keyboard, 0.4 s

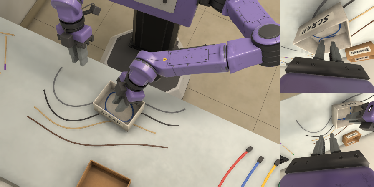R -139 993 497, 7 92 -39, 85 -26 -45, 20. L -18 1106 390, -37 90 -24, 33 -12 -94, 20. Camera 1979, 4 93 36, 100 -5 0

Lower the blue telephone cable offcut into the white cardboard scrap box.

L> d26 r58 s10 i4 q8
